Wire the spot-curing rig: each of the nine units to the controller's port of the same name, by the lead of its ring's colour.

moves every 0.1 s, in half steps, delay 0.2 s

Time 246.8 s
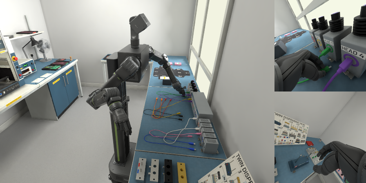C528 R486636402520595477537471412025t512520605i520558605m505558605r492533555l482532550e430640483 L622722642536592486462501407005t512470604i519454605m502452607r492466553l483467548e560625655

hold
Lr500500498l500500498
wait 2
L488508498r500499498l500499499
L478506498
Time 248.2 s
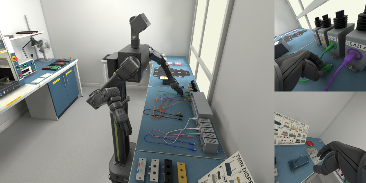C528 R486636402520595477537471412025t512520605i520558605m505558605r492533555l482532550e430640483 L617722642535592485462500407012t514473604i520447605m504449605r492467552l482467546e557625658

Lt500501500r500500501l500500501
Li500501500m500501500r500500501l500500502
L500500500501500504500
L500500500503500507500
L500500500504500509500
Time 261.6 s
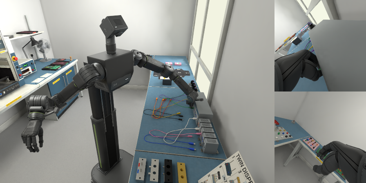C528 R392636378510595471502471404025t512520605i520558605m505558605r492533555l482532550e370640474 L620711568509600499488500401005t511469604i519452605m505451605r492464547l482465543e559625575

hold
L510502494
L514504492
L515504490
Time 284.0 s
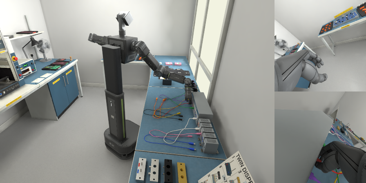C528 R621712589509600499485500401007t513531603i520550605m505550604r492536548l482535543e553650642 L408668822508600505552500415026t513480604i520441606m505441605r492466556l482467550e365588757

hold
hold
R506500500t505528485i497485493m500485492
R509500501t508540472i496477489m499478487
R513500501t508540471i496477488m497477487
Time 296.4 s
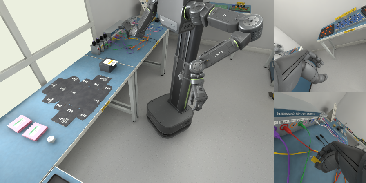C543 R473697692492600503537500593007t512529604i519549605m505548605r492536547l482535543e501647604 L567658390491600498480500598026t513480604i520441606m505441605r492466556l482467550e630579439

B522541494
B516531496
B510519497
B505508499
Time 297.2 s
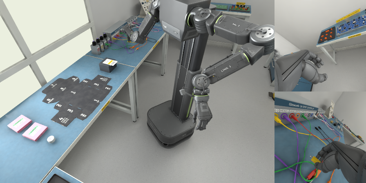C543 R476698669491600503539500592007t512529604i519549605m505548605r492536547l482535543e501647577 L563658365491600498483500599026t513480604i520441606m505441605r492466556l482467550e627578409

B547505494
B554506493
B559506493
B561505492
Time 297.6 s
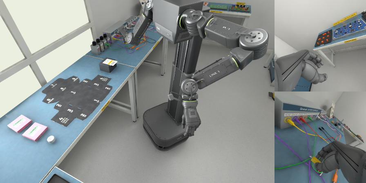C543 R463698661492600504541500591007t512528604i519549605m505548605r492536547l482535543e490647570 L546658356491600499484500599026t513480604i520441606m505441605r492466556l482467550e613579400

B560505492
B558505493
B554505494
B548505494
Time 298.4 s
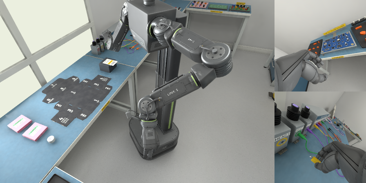C543 R430698642492600504544500590007t512528604i519548605m505548605r492536547l482535543e453647550 L502659334491600499488500599026t513480604i520441606m505441605r492466556l482467550e570578376

hold
hold
hold
hold
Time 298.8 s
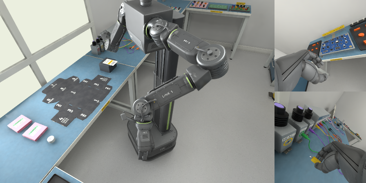C543 R429698641492600504544500590007t512528604i519548605m505548605r492536547l482535543e449647548 L499658333491600499488500599026t513480604i520441606m505441605r492466556l482467550e565578373

hold
R500500500 L500500500
hold
hold
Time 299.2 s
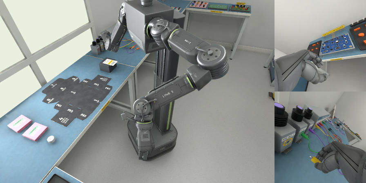C543 R428698641492600504544500590007t512528604i519548605m505548605r492536547l482535543e449647548 L498659333491600499489500599026t513480604i520441606m505441605r492466556l482467550e565579373

hold
hold
R478506514
R457512526
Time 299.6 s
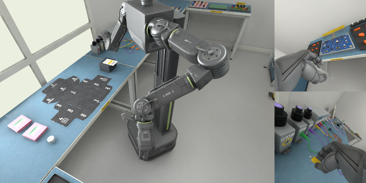C543 R429698641492600504544500590007t512528604i519548605m505548605r492536547l482535543e449647548 L499658333491600499488500599026t513480604i520441606m505441605r492466556l482467550e565578373

R433518541499498498500
R421520546t502514496m500491496
R425516545t502516494i499492497m500490495
R439510536t502519493
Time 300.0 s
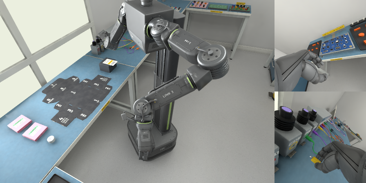C543 R422699644493600504544500590007t512528604i519548605m505548605r492536547l482535543e447645552 L499659333491600499488500599026t513480604i520441606m505441605r492466556l482467550e565578373

R457504526500498500500i499491496m499489494
R470500517t503520493i498492497
R479498512i498492497
R484498509t503514496i499496499m498492496
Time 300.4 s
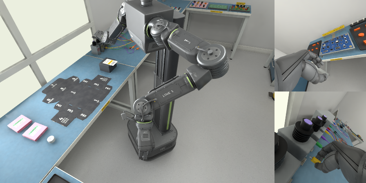C543 R412701650493600503544500590007t512528604i520547605m507548605r492536547l482535543e444639564 L498658333491600499488500599026t513480604i520441606m505441605r492466556l482467550e565578373

R490500506
Ri499495498
Rt503516494i499494497m499491495
Rt504518493i499493497m499490495
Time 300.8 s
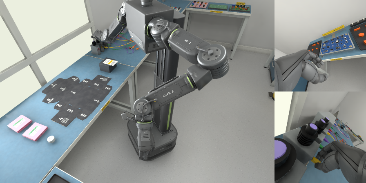C543 R410701651493600503543500590007t511528605i520548605m505548605r492536547l482535543e443637567 L499658333491600499488500599026t513480604i520441606m505441605r492466556l482467550e565578373

Rt505520492i499492497m499489494
hold
Rt506525489i498490496m500487493r500500501
R494500502t508538478i497483492m500481488l501500501
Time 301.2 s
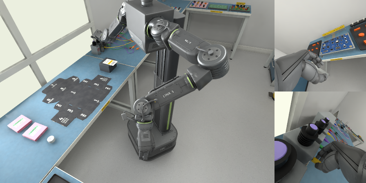C543 R410701651493600503543500590007t511528604i520548605m504548604r492536547l482535543e443636568 L499658333491600499488500599026t513480604i520441606m505441605r492466556l482467550e565578373

R491500502t510543469i496478488m498477484
R487500503t510544469m497476484
R487500503i498477488
Rr499500499l500500499
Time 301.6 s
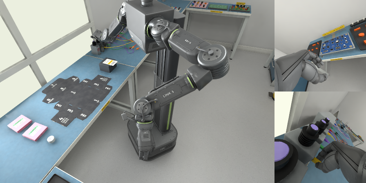C543 R409701651493600503543500590005t511530604i518547605m505548604r492536548l482535543e443636568 L499658333491600499488500599026t513480604i520441606m505441605r492466556l482467550e565578373

R488502502
hold
hold
hold
R487504500
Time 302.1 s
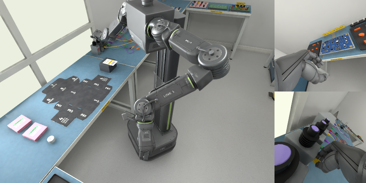C543 R409701651493600504543500590005t510530604i519547605m505548604r491536547l482535543e443635569 L499658333491600499489500599026t513480604i520441606m505441605r492466556l482467550e565578373

R484506500
R482508500
R479506500
R476506502t510543468m499478486
R474506503
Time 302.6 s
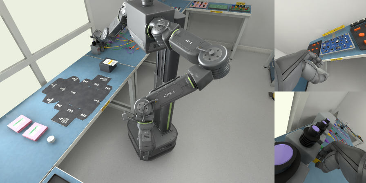C543 R409701651494600504544500590005t510530604i519548605m505548604r491536547l482535543e442635570 L499658333491600499489500599026t513480604i520441606m505441605r492466556l482467550e565578373

R474506503
hold
hold
R484504500
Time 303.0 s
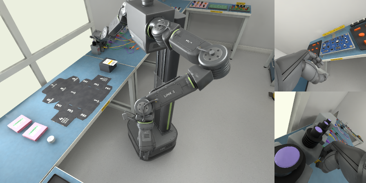C543 R407701652494600504544500590005t509531603i519548605m504548604r491536547l482535543e442633572 L499658333491600499489500599026t513480604i520441606m505441605r492466556l482467550e565578373

R491502502
R497502503
R503502503
R505500503
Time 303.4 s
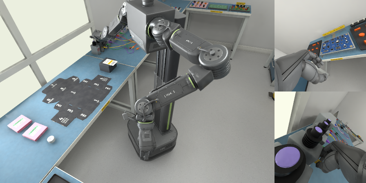C543 R407701652494600504544500590005t509531603i519548605m504548604r491536547l482535543e442633572 L500658333491600499489500599026t513480604i520441606m505441605r492466556l482467550e565578373

R504500502
hold
hold
hold
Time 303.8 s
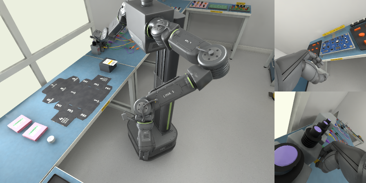C543 R408701651493600504543500590005t511530604i520548605m504548604r491536547l482535543e442635570 L499658333491600499488500599026t513480604i520441606m505441605r492466556l482467550e565578373

hold
Rt507538476i496480490m499482489
Rt502516494i499492497m500492497
Rt500499500i500501500m499500500
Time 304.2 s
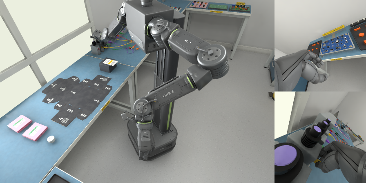C543 R408701652493600503543500590005t511530604i520548605m504548604r491536547l482535543e442635570 L499658333491600499488500599026t513480604i520441606m505441605r492466556l482467550e565578373

Rm499501500
Rt500499500i499502500m500502500
Ri499502500m500502500
Rt501496500i500505500m500505500r500500501l500500501
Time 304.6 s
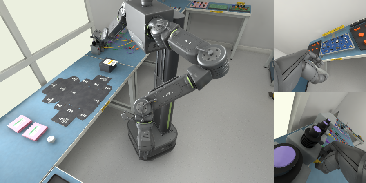C543 R408701652493600503543500590010t511527604i520549606m504549605r491536547l482535543e443635570 L499658333491600499488500599026t513480604i520441606m505441605r492466556l482467550e565578373

Rt501492500i500508500m500508500r500500503l500499503
Rt501493500m501506500r500499503
Rt501497500r500498505l501498504
R503498500r500500503l500500503
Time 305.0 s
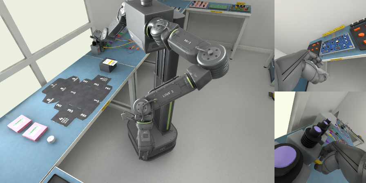C543 R408701652493600503543500590019t512523604i520555605m504555605r491536548l482535544e443635570 L499658333491600499488500599026t513480604i520441606m505441605r492466556l482467550e565578373

R512488495r500500503
R525476489l500500501
R544470478r500500502l500500501
R561468470
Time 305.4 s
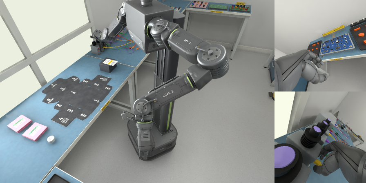C543 R408701652493600503543500590025t512520604i519558606m505558605r491535553l481534548e443635569 L499658333491600499488500599026t513480604i520441606m505441605r492466556l482467550e565578373

R577478461r500500501l501500501
R585488458
R578496463501500502500r500499501
R564500470l500499501
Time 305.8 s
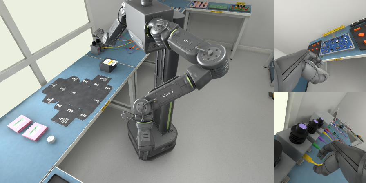C543 R416697648493600503543500590025t512520604i519558606m505558605r491535555l481534549e444641559 L499658333491600499488500599026t513480604i520441606m505441605r492466556l482467550e565578373

R541502481
R524502491
hold
hold
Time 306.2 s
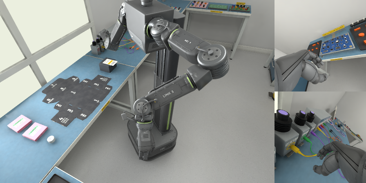C543 R426696642492600504543500590025t512520604i519558606m505558605r491534556l482533550e448646550 L499658333491600499488500599026t513480604i520441606m505441605r492466556l482467550e565578373

R503500500
R503500500
hold
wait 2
B497500500
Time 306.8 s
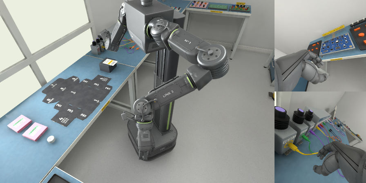C543 R427696642492600504543500590025t512520604i519558606m505558605r491534556l482533550e449647549 L499658333491600499488500599026t513480604i520441606m505441605r492466556l482467550e565578373

B489499501
B477497503
B465495505
B454494506
B444493507
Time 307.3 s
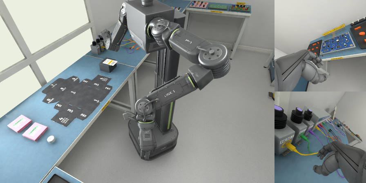C543 R430696643493600504543499590025t512520604i519558606m505558605r491534556l482533550e453647551 L502659334492600499488500599026t513480604i520441606m505441605r492466556l482467550e569578375

B437492508
B434491508
B433491508
B435492508
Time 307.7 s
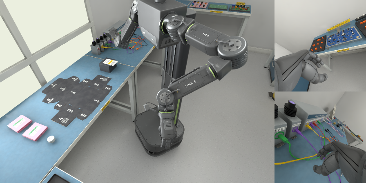C543 R447696653492600504541500591025t512520604i519558606m505558605r491534556l482533550e470647561 L525658346491600499486500599026t513480604i520441606m505441605r492466556l482467550e591578388

B439492508
B446493507
B455494506
B467496504
